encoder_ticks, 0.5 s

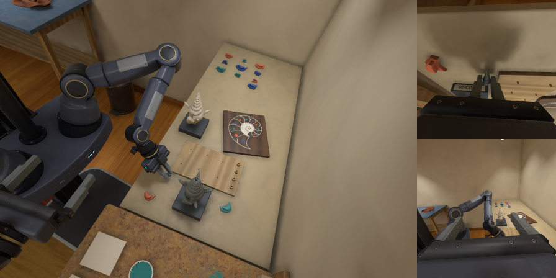R joints 45 22 45 94 49 90 74, 402 -122 440, -19 98 -7, 98 19 -2, 110. L joints 39 64 49 127 46 -63 -80, 467 160 28, 57 0 -82, -1 100 0, 19. Torso joints 583. Base. Camera 712 -205 875, -17 58 -79, 88 45 14
2558,2296,2560,3121,2602,3070,2888,110,2494,2776,2604,3495,2568,1332,1141,19,583,0,0,2048

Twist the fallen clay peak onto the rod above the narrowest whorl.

2558,2296,2560,3120,2603,3070,2889,110,2475,2729,2708,3404,2904,1254,1207,13,582,0,0,2048
